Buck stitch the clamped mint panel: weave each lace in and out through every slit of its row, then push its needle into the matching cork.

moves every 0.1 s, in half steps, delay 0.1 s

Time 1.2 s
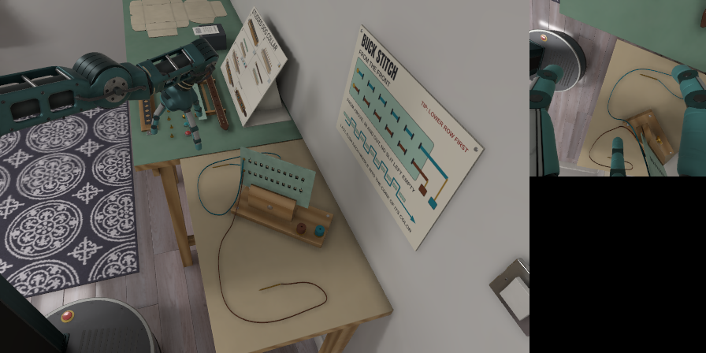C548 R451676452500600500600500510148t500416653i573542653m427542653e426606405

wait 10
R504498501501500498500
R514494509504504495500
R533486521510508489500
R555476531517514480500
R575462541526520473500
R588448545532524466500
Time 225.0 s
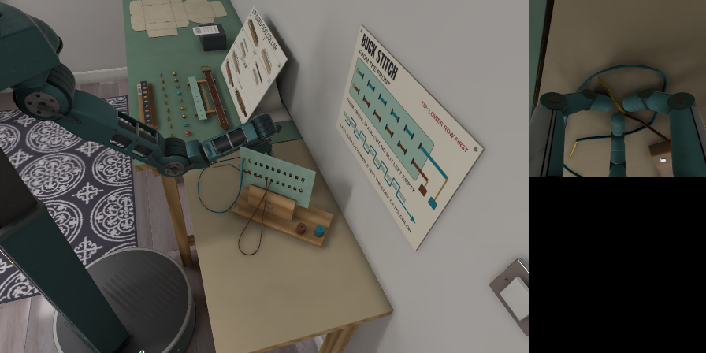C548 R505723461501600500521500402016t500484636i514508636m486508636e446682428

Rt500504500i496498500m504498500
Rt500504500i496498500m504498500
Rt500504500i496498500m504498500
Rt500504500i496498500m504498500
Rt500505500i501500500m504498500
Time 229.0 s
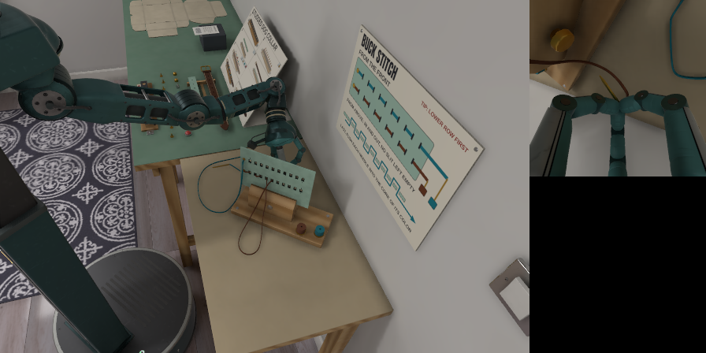C548 R531706444533588465521529593000t500493637i510506637m493504637e457658450

R477482449460472540500
R479482448461474542500
R481484452466480539500
R486486460472484533500
R489490469479488526500
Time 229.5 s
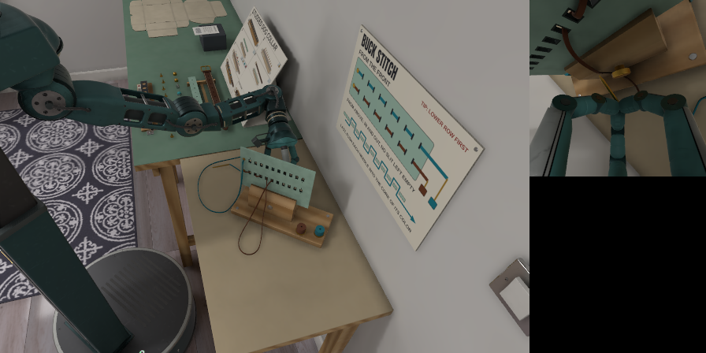C548 R525702431513580441482560578000t500494637i509505637m494503637e456662448

R492492477486492519500
R495494487493494511500
R498498496
R500500498498500500500
R500500500
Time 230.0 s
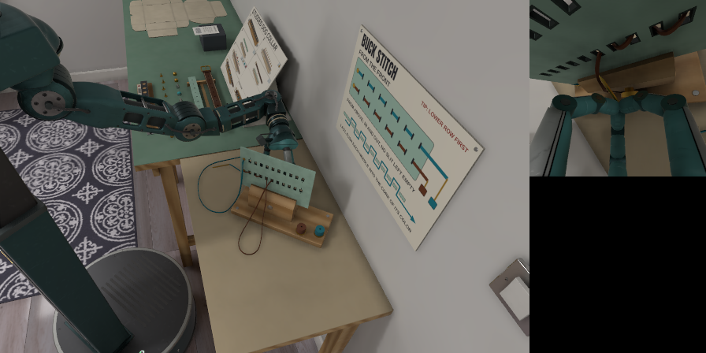C548 R523700425505574433467564569000t500494637i509505637m494503637e455664446

hold
hold
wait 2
R501492492
R500486484
R498486482
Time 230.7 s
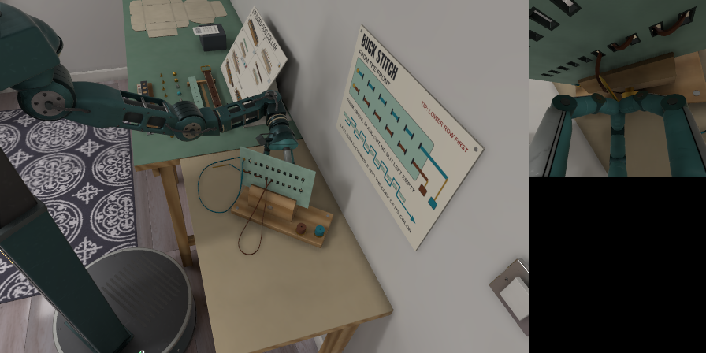C548 R523699425506574433467565569000t500494637i509505637m494503637e455664446

R498488484
R497490488
R495490489
R495490487t500511491i483490486m515492486
R498490486498500502500t500509493i486492490m512493490
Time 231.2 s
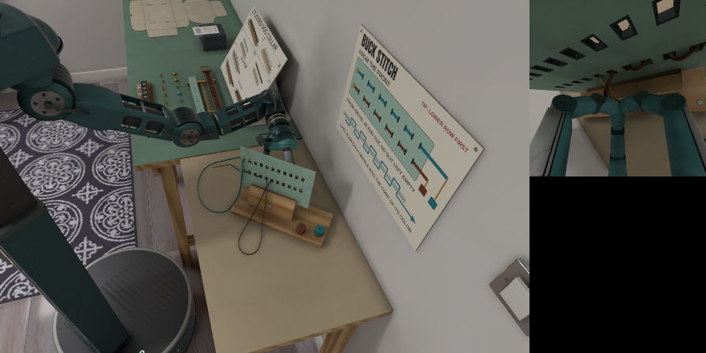C548 R523696421506574433467565569000t500494637i509505637m494503637e454668444

R498490486496500502500t500506495i489494493m509495493
R496490485494500501500t500504497i492496496m505497496
R497494488494500501500
R499496492492500503500
R499500494488500503500
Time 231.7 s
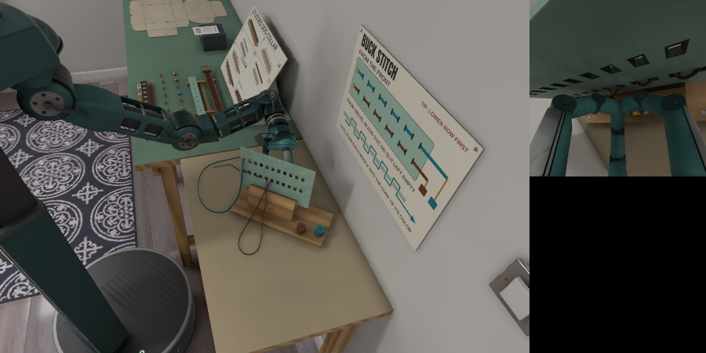C548 R522693418505571430466567566000t500493637i509505637m494504637e453669443

R500502496486498502500
R500504496488500503500
R500504496490500503500
Rt500503497i493496496m505497496
hold
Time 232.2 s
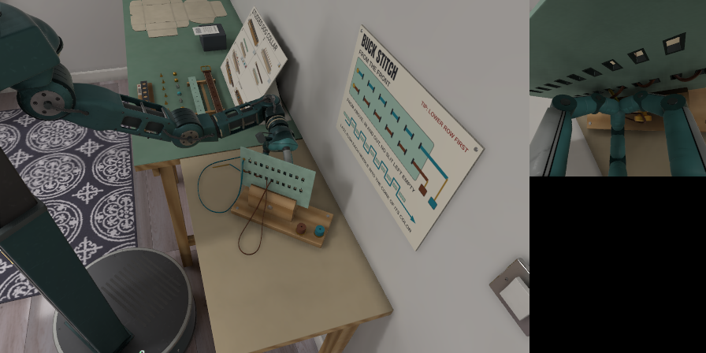C548 R522693417503563422465573558000t500493637i509505637m494504637e454668444

hold
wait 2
R500506498
R500510498
R500514502
R501518506t500503498i494497497m504498497
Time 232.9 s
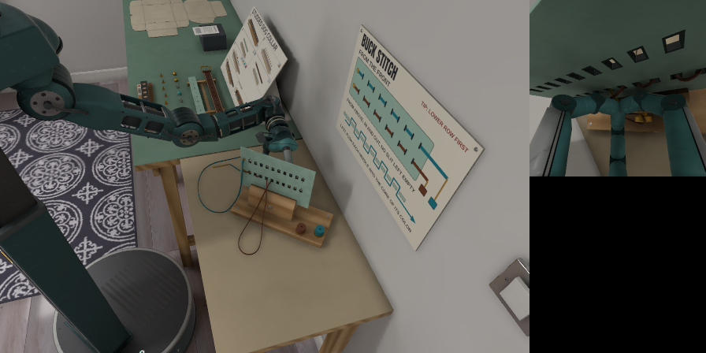C548 R522693417503562422465574558000t500493636i509505637m494504636e454667444

R503522508m503498498
R503526512t500502499i495497498
R503528514m502499499
R503526512
R501518506i496498499
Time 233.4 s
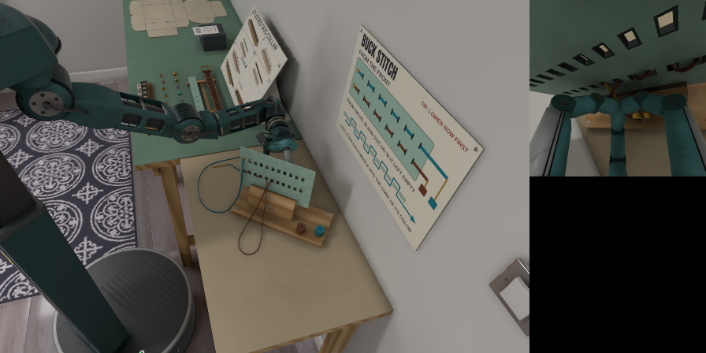C548 R522695418503562422465574558001t500492637i509505637m494504636e455665445

hold
Rm501499499
Rt500502499
hold
hold
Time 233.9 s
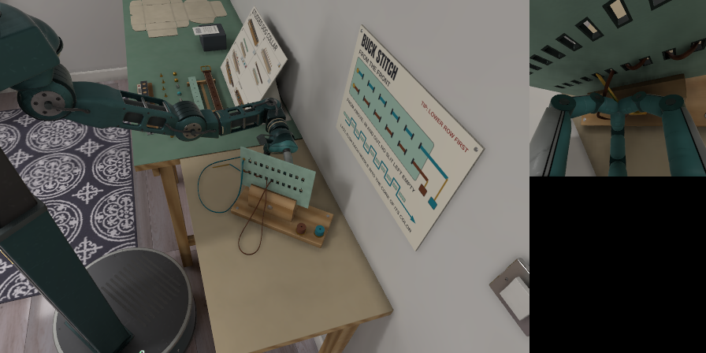C548 R522698419503563422464573558000t500492637i508504637m493504637e456664446

hold
R502490500
R502478500t500503498i497498497m503498498
R502472498i496498497m504498497
R501474494
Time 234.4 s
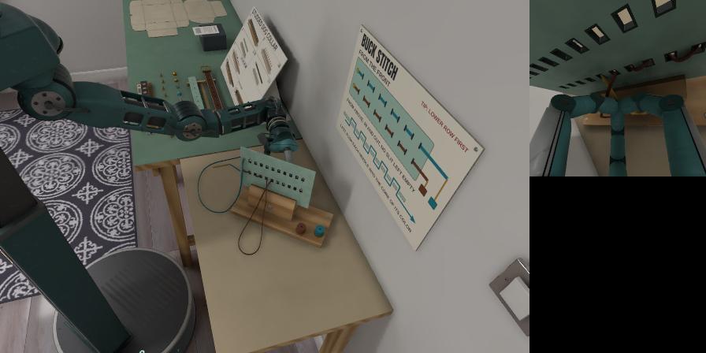C548 R523695419503563422464573558000t500492637i508504637m493504637e456664446

R499478492
R497484490
R497488492t500504498
R497488494
R496490496
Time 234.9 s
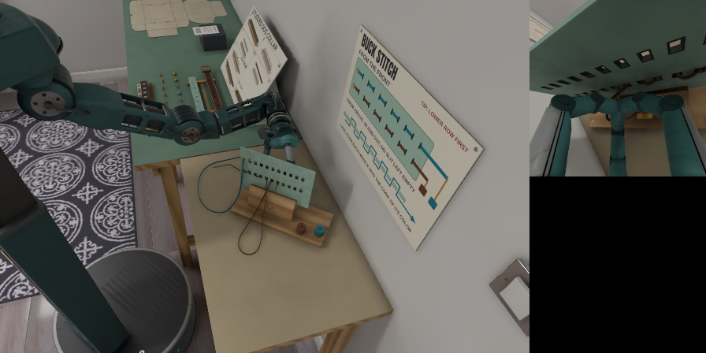C548 R522690417503563422464573558000t500492637i507504637m493504636e455666445

R496490496i496498497
R499490494m504497497
R499490494i495497497
R498490496t500504497i495497496m505497496
R498490498t500505497i494497496m506497496
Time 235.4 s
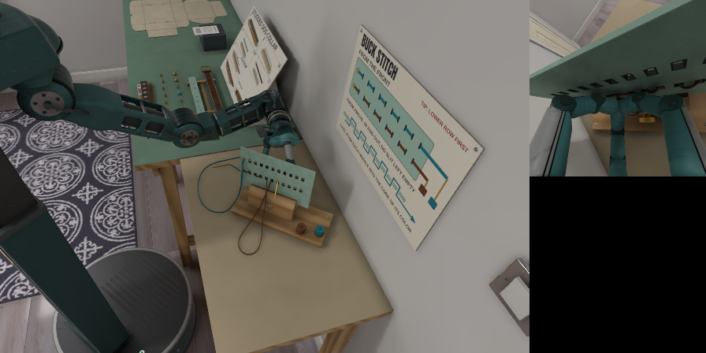C548 R522687416503563422464573558000t500493637i507504637m493504636e454668444

R498494498t500505496i493496495m507496495
Rt500506496
Ri493496495m507496495
Ri493496494
hold
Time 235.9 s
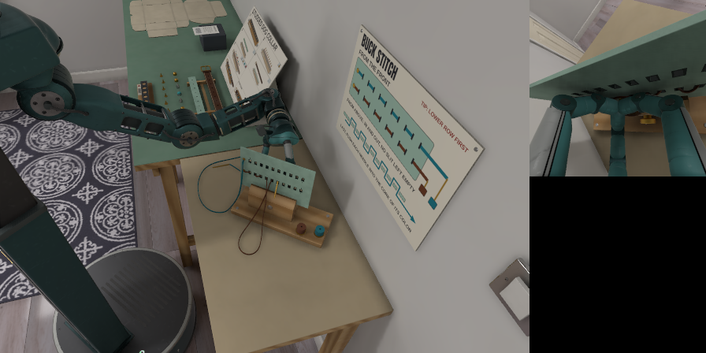C548 R522686415503563422464573558000t500493637i507504637m494504636e454668443

hold
hold
hold
Rt500503497i495497496m505497496
Rt500497498i501501498m499501498
Rt500492500i506504500m493504500
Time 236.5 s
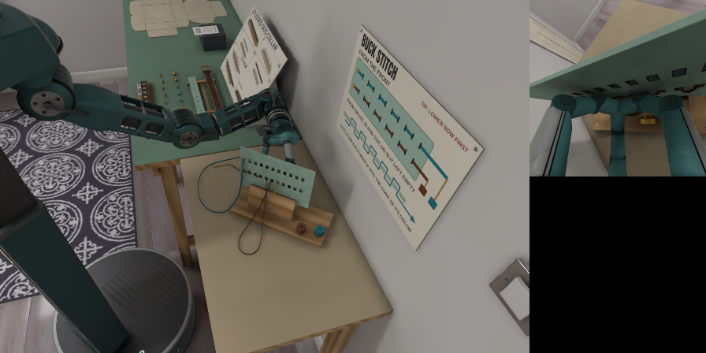C548 R522686416503563422464573558000t500493637i507504637m494504636e454668443

Rt500492500i507504500m493504501
hold
hold
Rt500498500
Rt500498501
hold
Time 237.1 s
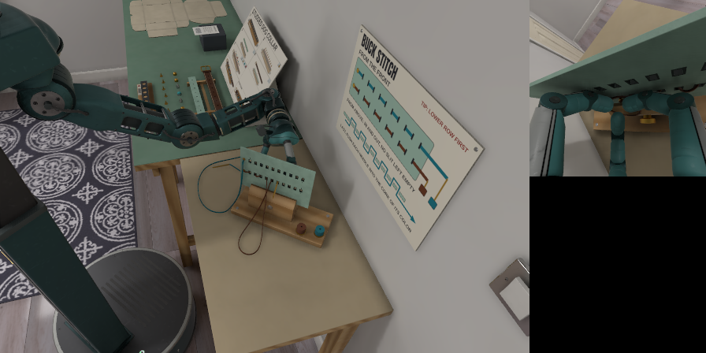C548 R522686416503563422464573558015t500484636i514508636m487508637e454668443

hold
R503502506
R506502515
R508500521
R508498523t500501500
R507490529
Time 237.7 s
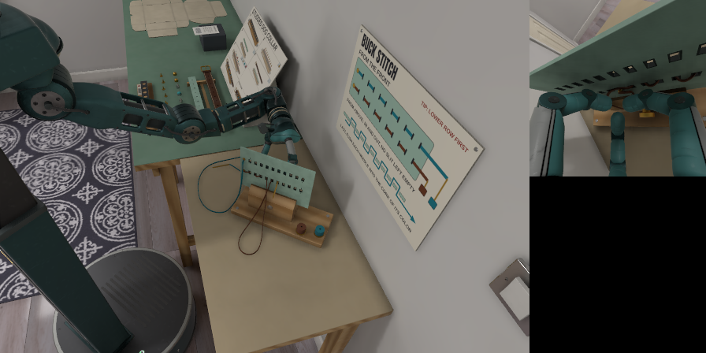C548 R523687419503563422464573558016t500483637i514508636m487508637e455665445

R509480533502502498500
R516466522511506491500
R526454501522512484500
R538444482531516475500
R545436475537520470500
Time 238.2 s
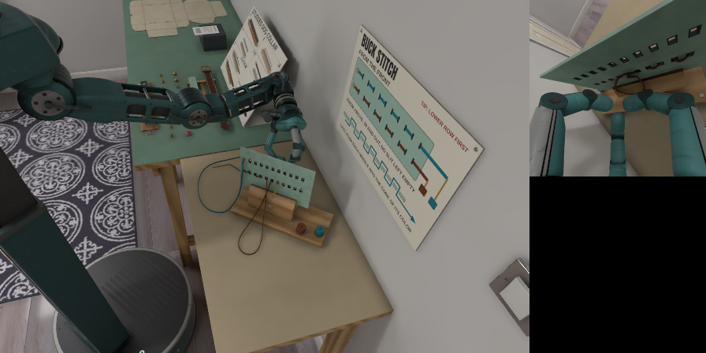C548 R528679423504570429474570567015t500484637i514508636m487508637e460654448

R550436467544524466500
R550440463548526465500
R547450459550526467500
R545460458550526467500
R543474458550526469500
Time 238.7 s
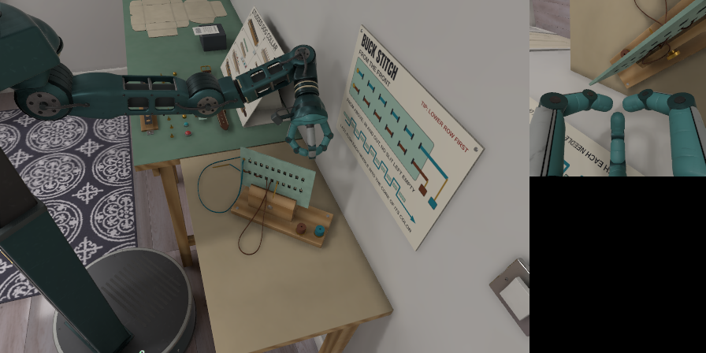C548 R541664415516591461510538592015t500484637i514508636m487508637e470636438

R539484458549528471500
R535494457551530473500
R532504461551530475500
R528512463551532477500
R524518464552534479500
